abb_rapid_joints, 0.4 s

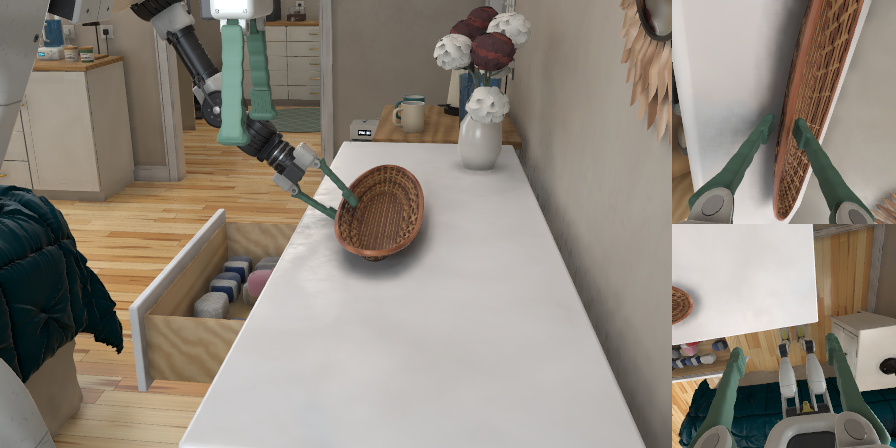R joints 155 -5 -112 102 -56 36 -160, 432 39 1169, 0 0 -100, 0 -100 0, 124. L joints 5 88 -42 96 21 -7 -4, 466 664 856, 77 1 -64, 64 0 77, 30. Torso joints 501. Camera 641 -743 1331, -13 93 -34, 99 13 -1
T_ROB_R: MoveAbsJ [155.1,-4.7,-111.6,102.2,-55.7,35.6,-160.2], vmax, fine, tool0;
T_ROB_R: g_MoveTo 124.0;
T_ROB_L: MoveAbsJ [4.6,88.3,-42.0,96.4,21.1,-7.1,-3.6], vmax, fine, tool0;
T_ROB_L: g_MoveTo 29.9;
Set_torso [501.4];

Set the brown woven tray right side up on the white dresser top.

T_ROB_R: MoveAbsJ [155.1,-4.6,-111.6,102.3,-55.7,35.6,-160.2], vmax, fine, tool0;
T_ROB_L: MoveAbsJ [0.5,95.7,-46.3,101.5,29.2,-8.8,0.2], vmax, fine, tool0;
